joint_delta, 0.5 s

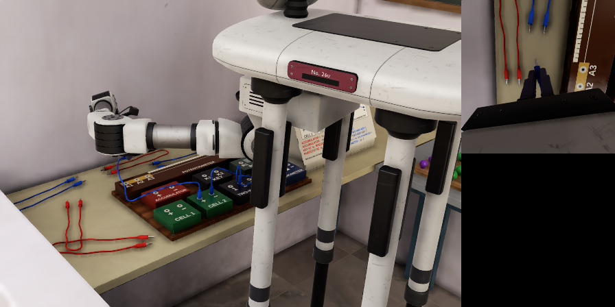R joints -41 89 97 82 74 67 48, 833 -86 890, 3 -37 -93, -100 -8 0, 10. Torso joints 673. Base. Camera -440 1019 1676, 55 -72 -42, -79 -61 3

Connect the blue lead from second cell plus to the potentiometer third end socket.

R569649537604575642590490
